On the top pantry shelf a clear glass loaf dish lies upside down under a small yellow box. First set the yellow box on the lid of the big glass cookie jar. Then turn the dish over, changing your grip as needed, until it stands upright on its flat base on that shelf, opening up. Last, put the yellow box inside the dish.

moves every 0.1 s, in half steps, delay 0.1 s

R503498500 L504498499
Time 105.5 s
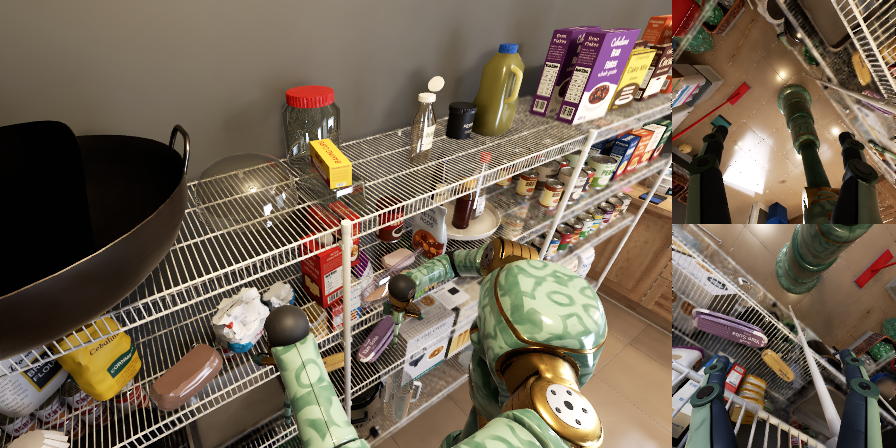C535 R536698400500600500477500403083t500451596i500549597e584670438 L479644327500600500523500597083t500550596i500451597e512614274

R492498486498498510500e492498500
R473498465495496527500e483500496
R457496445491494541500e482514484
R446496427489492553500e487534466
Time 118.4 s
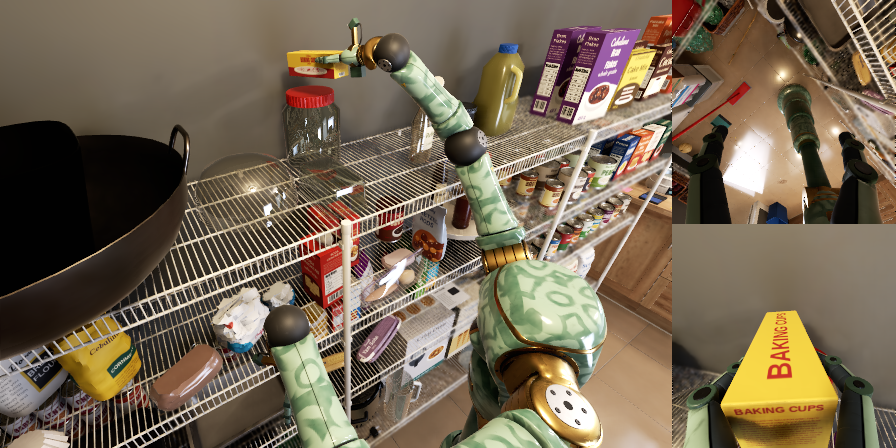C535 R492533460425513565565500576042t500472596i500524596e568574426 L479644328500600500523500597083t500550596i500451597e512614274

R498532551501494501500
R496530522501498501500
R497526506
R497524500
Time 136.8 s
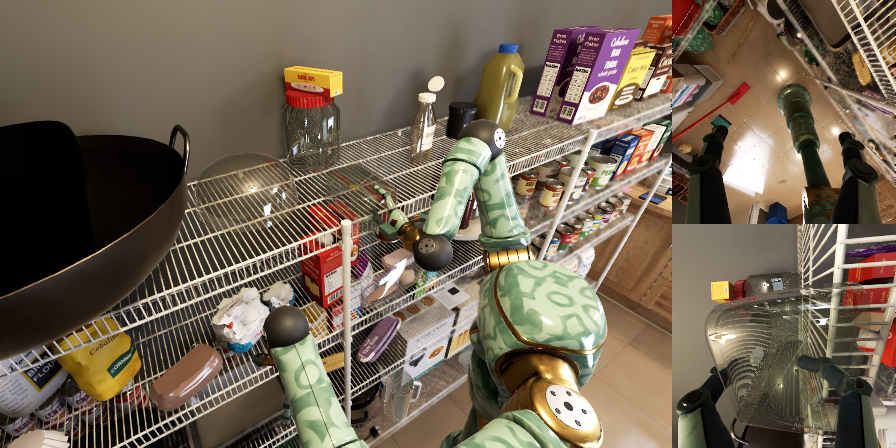C535 R517594400448496585498600504047t500459596i500517592e570564409 L479644327500600500523500597083t500550596i500451597e512614274

R504482499
R504486499
R504490499t500531499i500469489
hold
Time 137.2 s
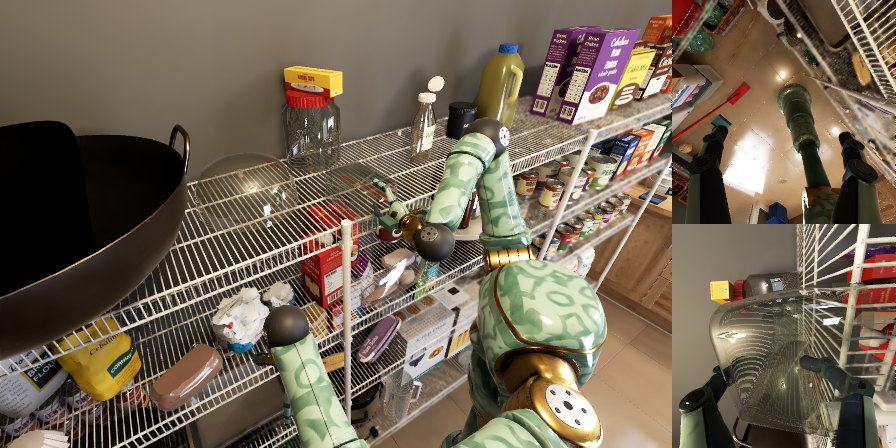C535 R517590400448499586500600501046t500459596i500516591e572564410 L479644327500600500523500597083t500550596i500451597e512614274

hold
R504492502510496491500
R504484502518494478500e516496499
R504480502524494467500e521494499
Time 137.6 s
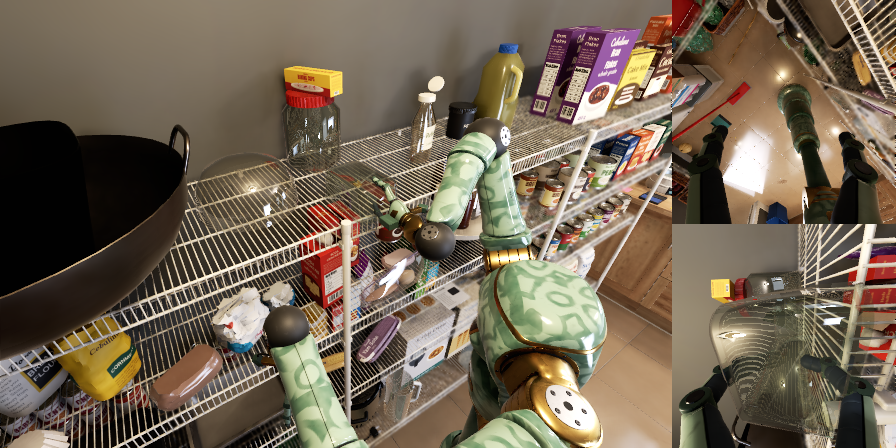C535 R516589400447499584506600505047t500459596i500517592e574563410 L479644327500600500523500597083t500550596i500451597e512614274

R504480502530494459500t500530499i500468489e520496504
R504482502530492456500e518498505
R504486502529492454500e508502514
R504490502530494453500t500530499i500467487e498508521
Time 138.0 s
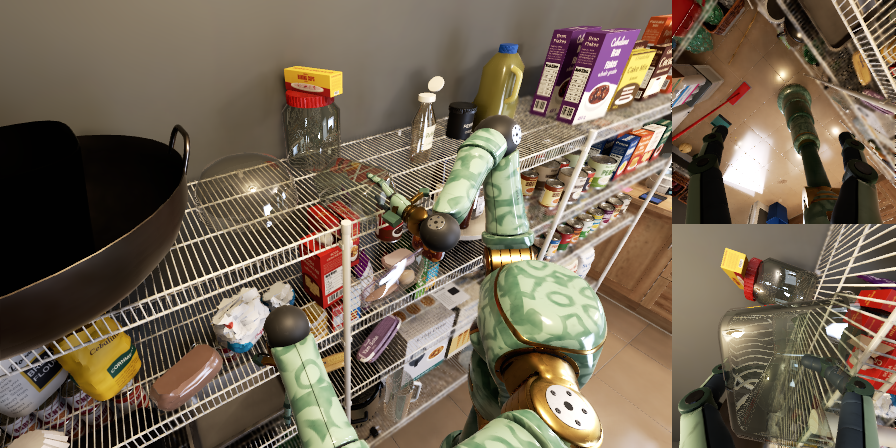C535 R516586400442499582532592523049t500459596i500518593e578563411 L479644327500600500523500597083t500550596i500451597e512614274

R504492504530494453500
R504492504529494454500e501508516
R506494503529494454500e495510518
R506498503529494452500
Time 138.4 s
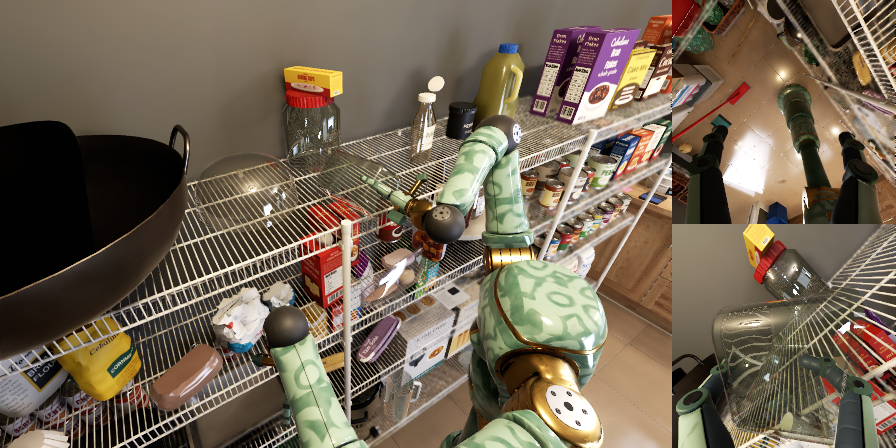C535 R516584400438502578561564546048t500458595i500517592e579565416 L479644327500600500523500597083t500550596i500451597e512614274

R506500503529496452500i500469489
R506504503529496454500
R506508503527494453500e485508514
R504508504527494453500e484510515
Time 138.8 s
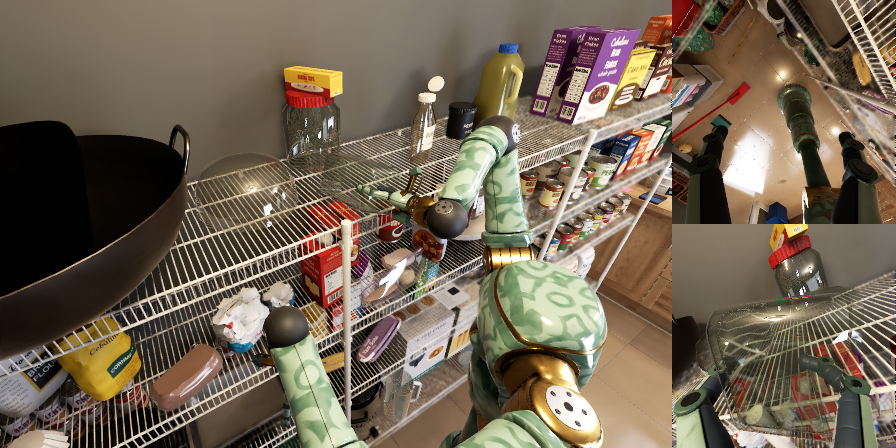C535 R516584400436506577574532559048t500457595i500516593e580565416 L479644327500600500523500597083t500550596i500451597e512614274

R503508506527496453500
R504502504527496453500
R506494503529496454500
R504490502529494454500
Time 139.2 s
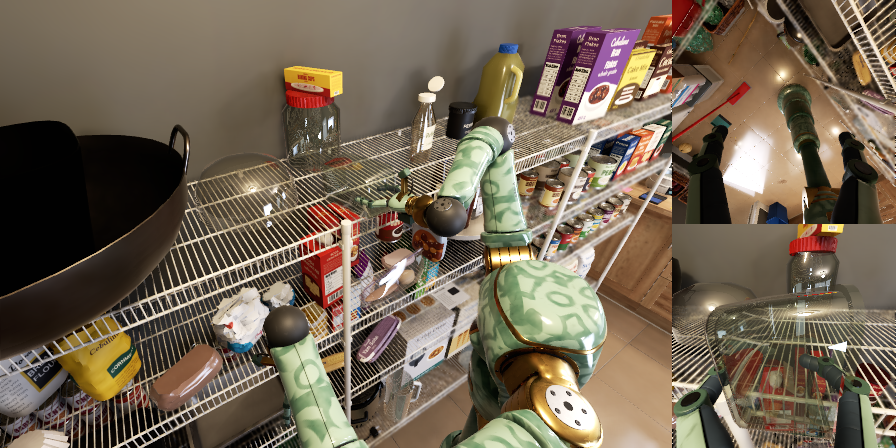C535 R516586400437514576575485565048t500457595i500516593e579566418 L479644327500600500523500597083t500550596i500451597e512614274

R503488500529494454500
R503492500529494454500e487506504
R504496502530494453500e484506506
R503500503529494452500
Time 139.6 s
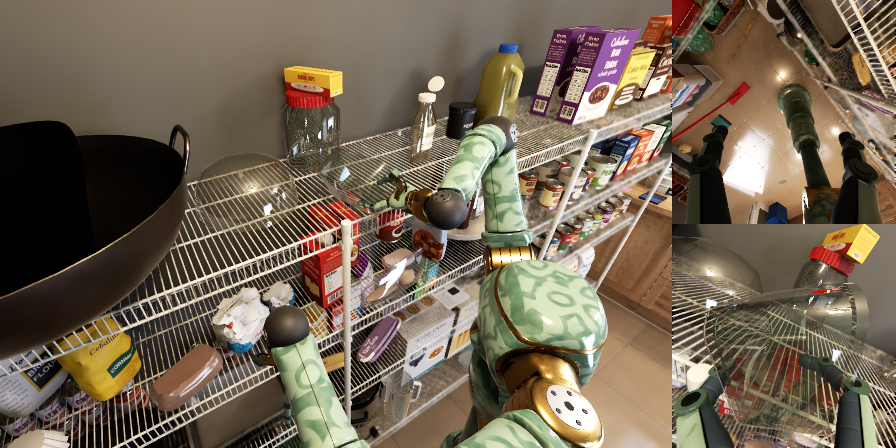C535 R516585400438519577559447561048t500457595i500516593e578566419 L479644327500600500523500597083t500550596i500451597e512614274

R503500503527496453500
R503502500529496454500
R504506499529494454500
R503508500530494456500
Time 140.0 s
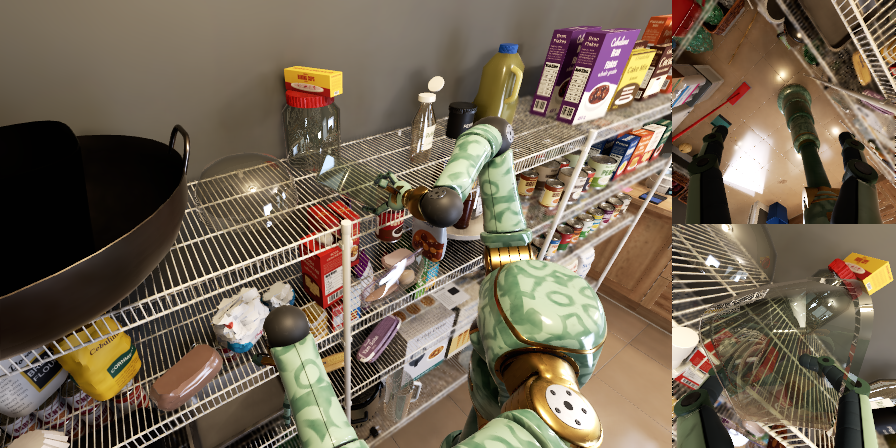C535 R516586401443523579532418547048t500457595i500516593e577565417 L479644327500600500523500597083t500550596i500451597e512614274

R501508501530496456500
R501512501530496456500
R504518502530496459500
R504524502527498473500
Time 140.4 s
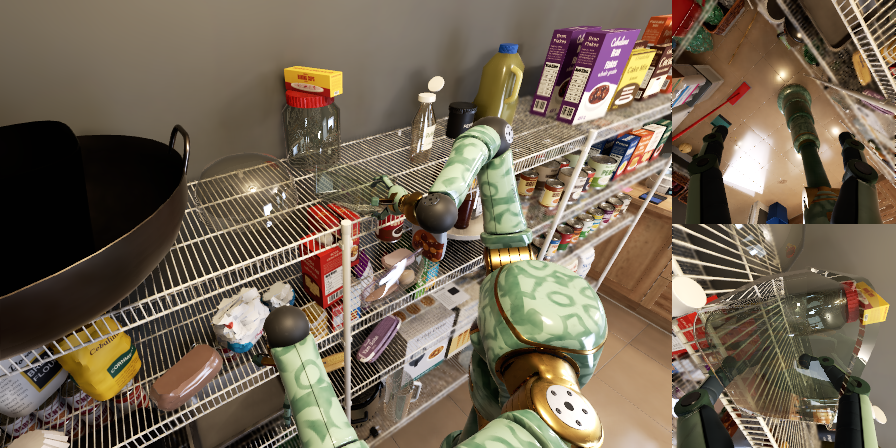C535 R515588401447522582500403526048t500457595i500516593e575565414 L479644327500600500523500597083t500550596i500451597e512614274

R503526503519500488500
R503522503510500499500
R503516506503500503500e495500491
R504508507499500501500e499500496
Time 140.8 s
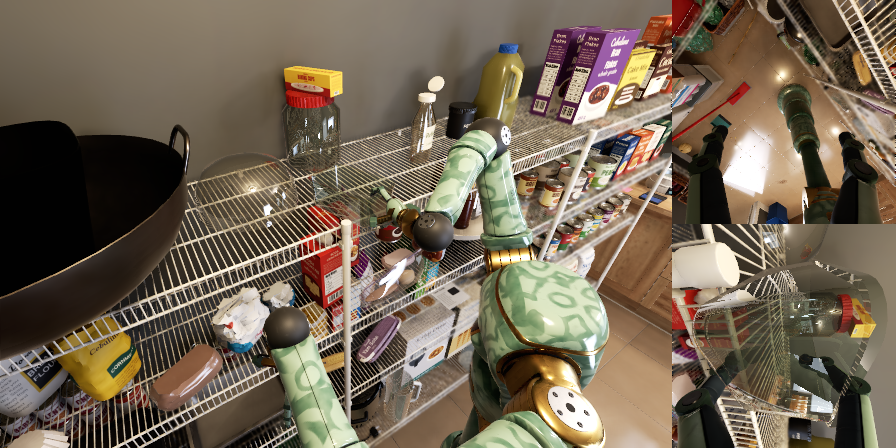C535 R516593400448513585493401511047t500458595i500516593e573564411 L479644327500600500523500597083t500550596i500451597e511614275

R503504506497500500500
hold
hold
Rt500522501i500480494
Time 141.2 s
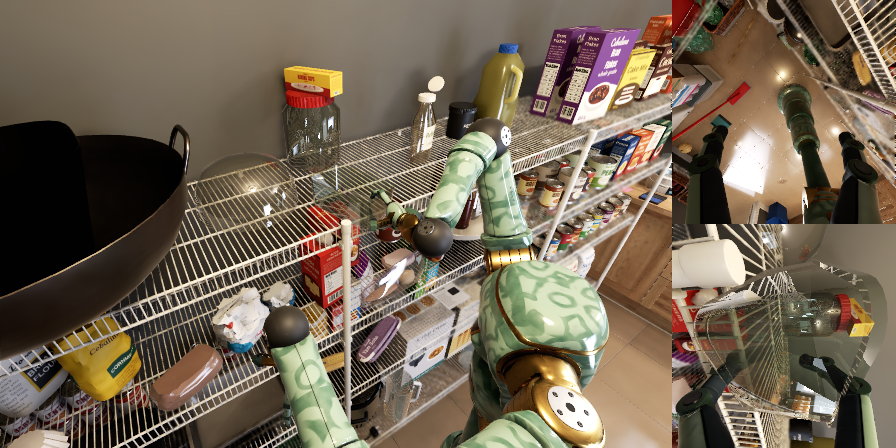C535 R515594400448511585495401510048t500458595i500516593e573564411 L479644327500600500523500597083t500550596i500451597e511614275

R504500504t500508502i500492499
Rt500499500i500501500
Rt500497500i500502501
Rt500495500i500502501
Rt500490499i500525504
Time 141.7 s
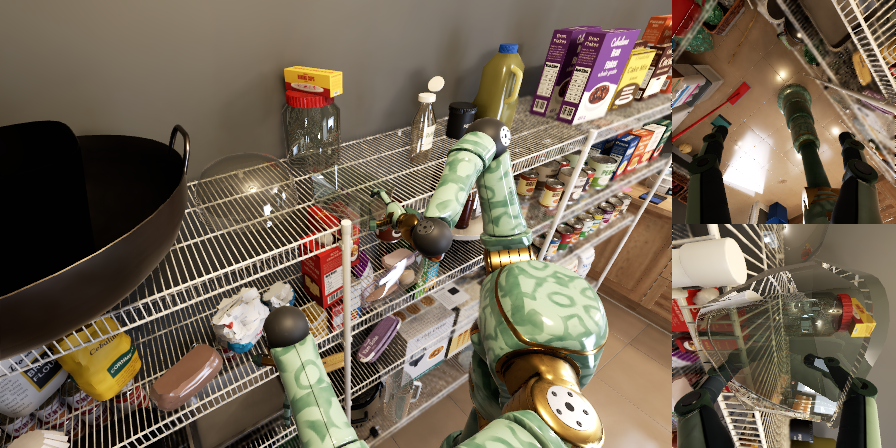C535 R515594401448513584494401511057t500453595i500521593e573564411 L479644327500600500523500597083t500550596i500451597e512614275

Rt500483491i500541496
Rt500475478i500552479
Rt500481482i500534480
Rt500492492i500516488
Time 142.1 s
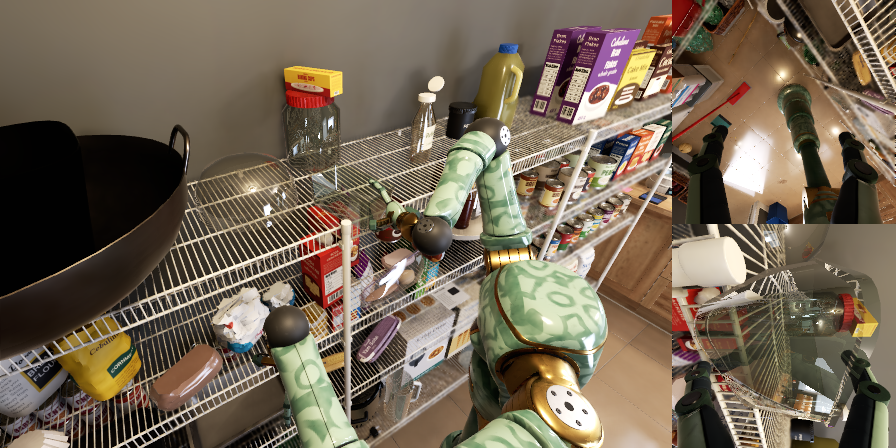C535 R515594401448513584493401512083t500434586i500558592e573564412 L479644327500600500523500597083t500550596i500451597e512614274

Rt500496496
R506498500
R513498491t500497497
R521498481
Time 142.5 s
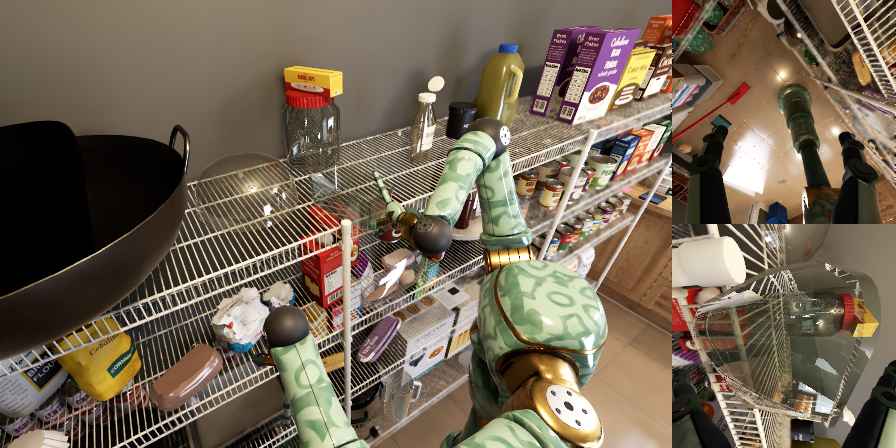C535 R516594401448514584493401512083t500428581i500573580e573564412 L479644327500600500523500597083t500550596i500451597e512614274

R522492471
R520482465500500497500i500501499
R505466470500494497500
R489452480500486500500
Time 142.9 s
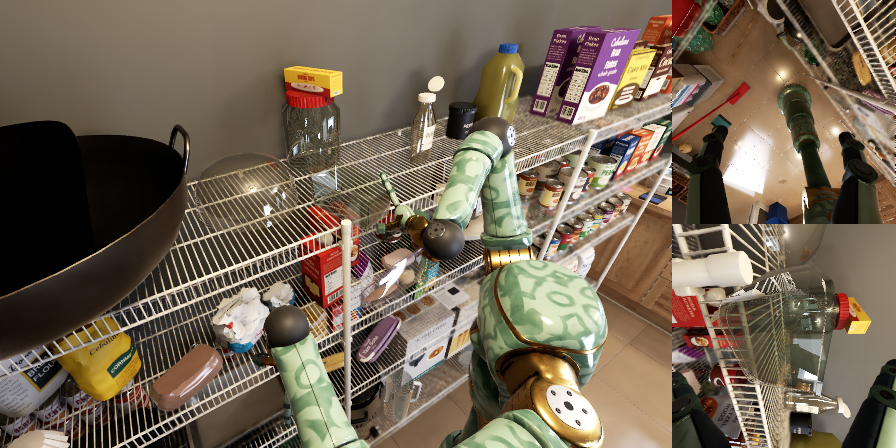C535 R519592395448514584493401512083t500427579i500572581e574562407 L479644327500600500523500597083t500550596i500451597e512614274

R479444495499480501500
R476446509500480500500
R479466519500486500500
R482486522
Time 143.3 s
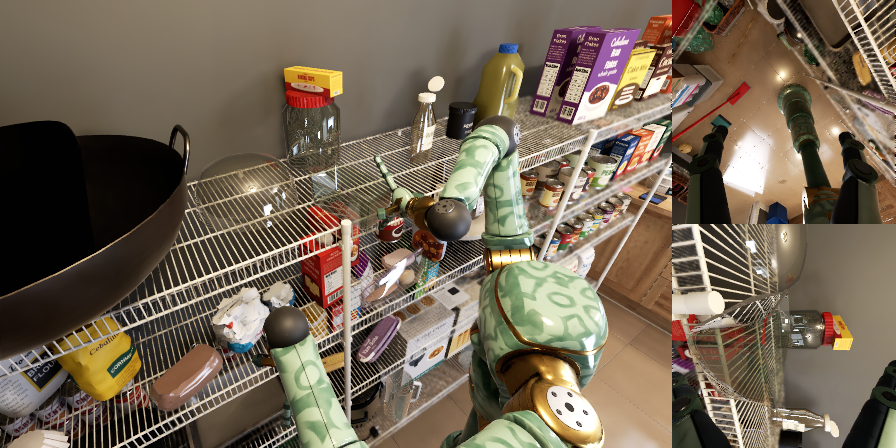C535 R514580393437514576491401511083t500427579i500573580e577563412 L479644327500600500523500597083t500550596i500451597e512614275

R482496522
R482500522
R482500525
R479500527501500501500t500501501
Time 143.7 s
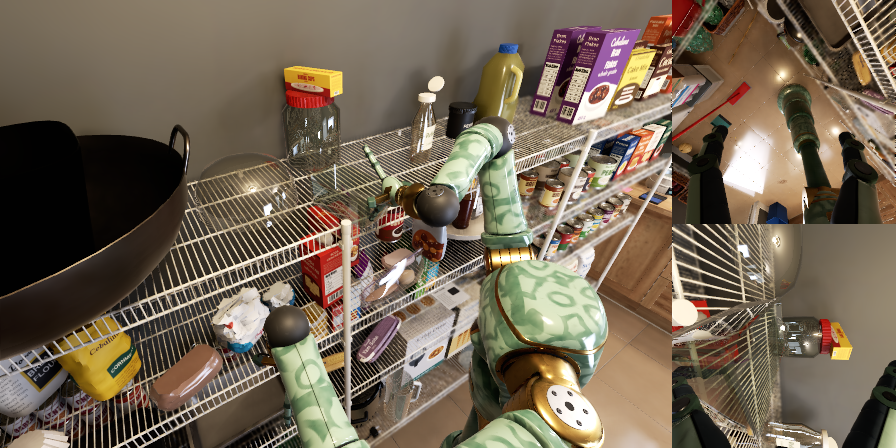C535 R509579397436515575490401511083t500426578i500573580e575565415 L479644327500600500523500597083t500550596i500451597e512614275

R479500530e479516522
R482500530e479516522
R486500524
R491498517
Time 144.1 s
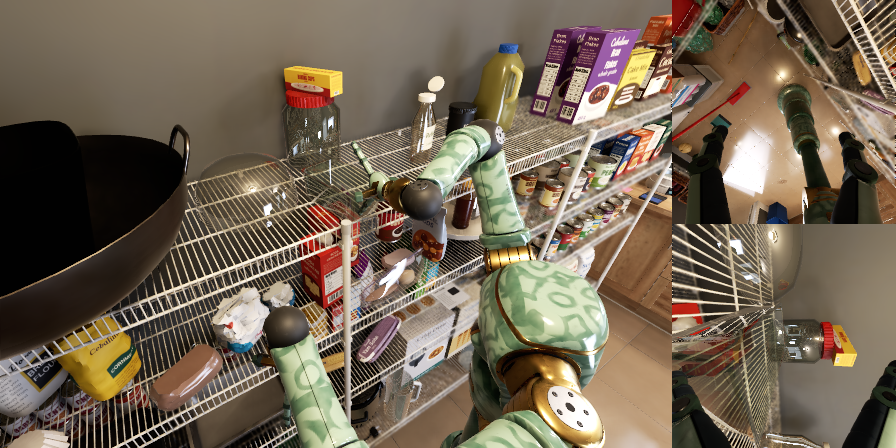C535 R504580403436514575490401511083t500428580i500573580e572567419 L479644327500600500523500597083t500550596i500451597e511614275

hold
Rt500499499
R503500503
hold
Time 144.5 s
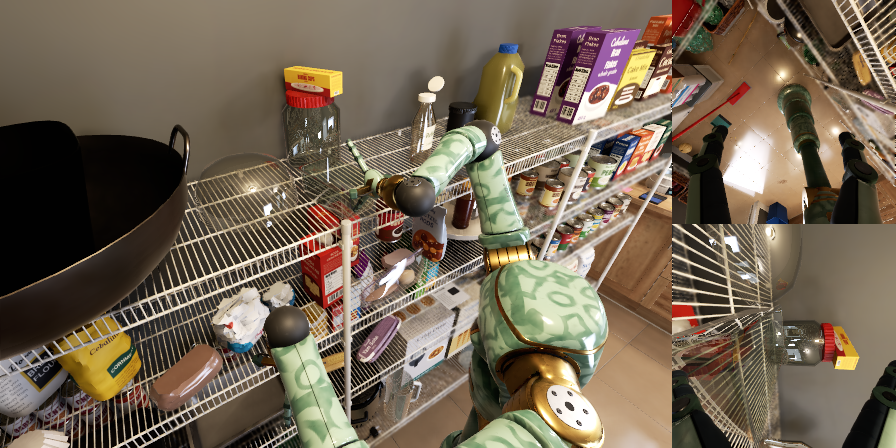C535 R503579404436514575491401511083t500428580i500573580e572568419 L479644327500600500523500597083t500550596i500451597e512614274

Rt500499499
hold
R513496493
R523494481
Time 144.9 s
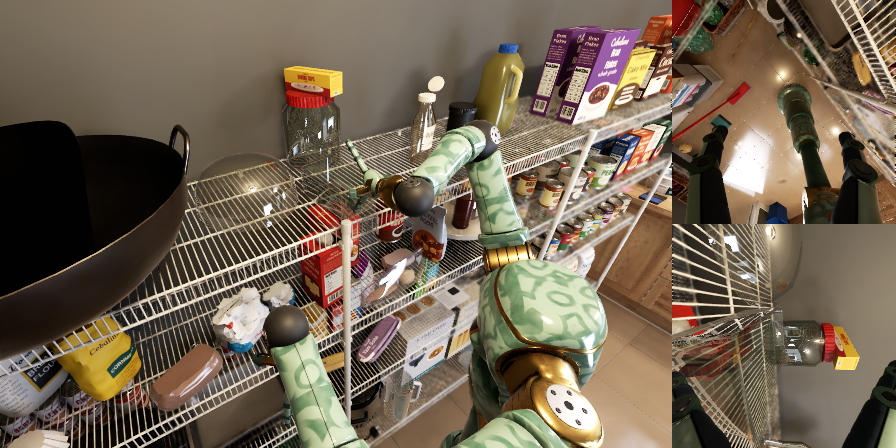C535 R503579404436514575491401511083t500427579i500573580e572568419 L479644327500600500523500597083t500550596i500451597e512614274

R531478472499500501500t500503503i500499502
R538450465496502504500t500506506i500491508
R534436469487504512500t500502502i500496504
R519440480475506523500t500509507i500489508
